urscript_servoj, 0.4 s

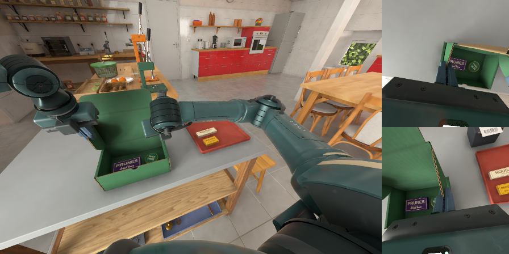R joints 84 34 -78 122 -134 97 82, 496 -100 153, 68 -3 -73, -4 -100 1, 2. L joints 129 26 -124 97 108 -63 54, 525 116 185, 32 -3 -95, -11 -99 0, 2. Torso joints 324. Base. Head -26 36. Camera 108 -38 447, 73 -35 -59, -43 -90 0
servoj([1.4636, 0.5989, -1.3670, 2.1207, -2.3332, 1.6846, 1.4364]) # right
rq_move(250) # right
servoj([2.2593, 0.4603, -2.1671, 1.6887, 1.8912, -1.1008, 0.9486]) # left
rq_move(250) # left
set_torso([0.324])
set_base([0.000, 0.000, 0.0000])
set_head([-0.4495, 0.6311])

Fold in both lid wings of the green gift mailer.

servoj([1.4900, 0.4877, -1.5765, 2.1775, -2.5900, 1.8083, 1.7906]) # right
rq_move(254) # right
servoj([2.2851, 0.4836, -2.1868, 1.9414, 1.5398, -1.0084, 1.4892]) # left
rq_move(255) # left
set_base([0.000, 0.000, -0.0001])
set_head([-0.4480, 0.6310])
